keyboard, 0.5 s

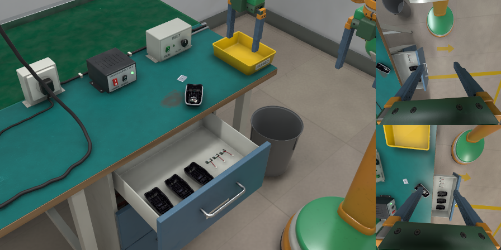R 157 587 967, 0 100 0, 66 0 -75, 80. L 376 518 732, 0 100 0, 66 0 -75, 80. Camera 961, 1 68 73, 100 -2 0

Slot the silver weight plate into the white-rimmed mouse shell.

R> a24 f8 w14 k1 e10 j6 x34
